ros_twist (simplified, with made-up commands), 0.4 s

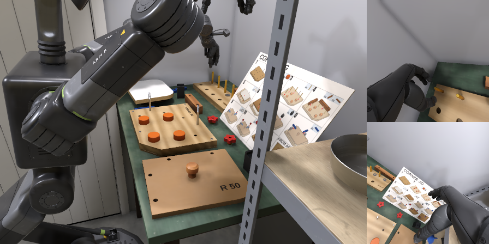R 493 -76 433, 0 0 -100, 100 0 0, 96, tips 15 -12 123, 21 106 124, 4 106 125, -13 107 122, -28 104 102. L 700 439 133, 0 -1 -100, -69 -73 1, 38, tips 15 -20 124, 23 -73 126, 6 -73 125, -10 -41 66, -21 -39 60. Base. Camera 159 -761 492, 27 84 -47, 95 -30 1

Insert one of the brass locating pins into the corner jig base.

right_twist: {linear: {x: 0.000, y: 0.000, z: 0.000}, angular: {x: 0.00, y: 0.00, z: 0.00}}
right_gripper: {position: 0.096}
right_thumb: {thumb_x: 0.000, thumb_y: 0.000, thumb_z: 0.000}
right_index: {index_x: 0.000, index_y: 0.000, index_z: 0.000}
right_middle: {middle_x: 0.000, middle_y: 0.000, middle_z: 0.000}
right_ring: {ring_x: 0.000, ring_y: 0.000, ring_z: 0.000}
right_little: {little_x: 0.000, little_y: 0.000, little_z: 0.000}
left_twist: {linear: {x: 0.008, y: 0.018, z: -0.050}, angular: {x: 0.00, y: 0.02, z: 0.06}}
left_gripper: {position: 0.038}
left_thumb: {thumb_x: 0.000, thumb_y: 0.000, thumb_z: 0.000}
left_index: {index_x: 0.000, index_y: 0.000, index_z: 0.000}
left_middle: {middle_x: 0.000, middle_y: 0.000, middle_z: 0.000}
left_ring: {ring_x: 0.000, ring_y: 0.000, ring_z: 0.000}
left_little: {little_x: 0.000, little_y: 0.000, little_z: 0.000}
cmd_vel: {linear: {x: 0.000, y: 0.000}, angular: {z: 0.000}}
